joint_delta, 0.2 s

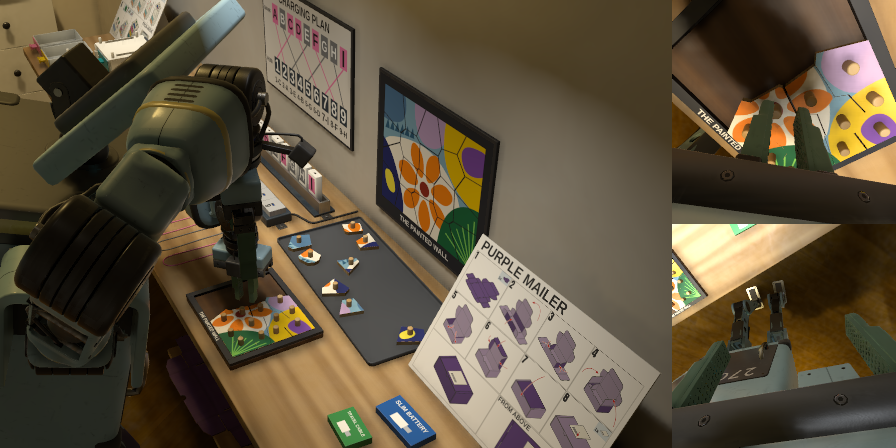R joints 3 136 58 123 147 -91 63, 256 -201 1294, 0 0 -100, 0 -100 0, 110. L joints 41 54 -51 136 53 -100 123, 290 243 865, 1 2 -100, 84 -54 0, 21. Torso joints 484. Base. Camera 188 -1056 1873, 19 82 -54, 97 -22 0

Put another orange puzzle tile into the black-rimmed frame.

L536505514433505503434500 B500500500
